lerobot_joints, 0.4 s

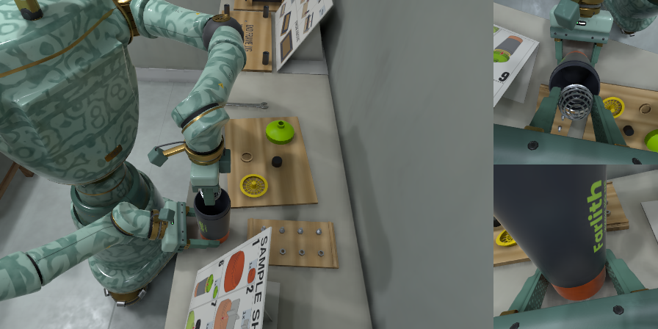R joints 79 38 -110 112 -10 -45 -69, 521 -28 21, 70 61 -37, 65 -76 -1, 69. L joints 106 3 -86 69 135 -119 -39, 524 -24 192, 1 0 -100, -56 83 0, 40. Torso joints 303. Base. Camera 791 -320 781, -32 53 -79, 84 55 2
{"right_j1.pos": 78.8, "right_j2.pos": 37.6, "right_j3.pos": -110.5, "right_j4.pos": 111.9, "right_j5.pos": -9.8, "right_j6.pos": -45.0, "right_j7.pos": -68.5, "right_grip.pos": 63, "left_j1.pos": 106.0, "left_j2.pos": 2.7, "left_j3.pos": -86.0, "left_j4.pos": 69.5, "left_j5.pos": 135.1, "left_j6.pos": -119.1, "left_j7.pos": -38.6, "left_grip.pos": 37, "t1.pos": 302.8, "forward.pos": 0.0, "left.pos": 0.0, "turn_left.pos": 0.0}

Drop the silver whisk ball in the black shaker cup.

{"right_j1.pos": 79.0, "right_j2.pos": 37.5, "right_j3.pos": -110.7, "right_j4.pos": 111.8, "right_j5.pos": -9.2, "right_j6.pos": -44.8, "right_j7.pos": -68.7, "right_grip.pos": 54, "left_j1.pos": 101.2, "left_j2.pos": 2.7, "left_j3.pos": -86.4, "left_j4.pos": 70.1, "left_j5.pos": 129.1, "left_j6.pos": -115.7, "left_j7.pos": -40.3, "left_grip.pos": 33, "t1.pos": 302.6, "forward.pos": 0.0, "left.pos": 0.0, "turn_left.pos": 0.0}
